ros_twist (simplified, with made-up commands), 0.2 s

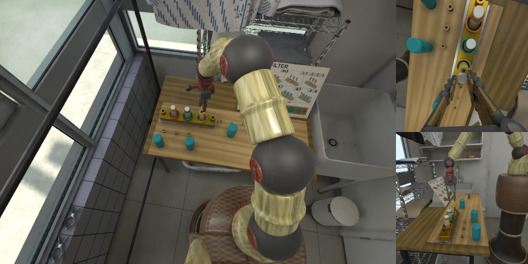R 636 193 186, -1 0 -100, 98 17 -1, 27. Base. Camera 43 197 1070, 44 2 -90, 5 -100 0

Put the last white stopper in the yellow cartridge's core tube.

twist: {linear: {x: 0.021, y: -0.017, z: -0.049}, angular: {x: 0.00, y: 0.00, z: 0.00}}
gripper: {position: 0.001}
cmd_vel: {linear: {x: 0.000, y: 0.000}, angular: {z: 0.00}}
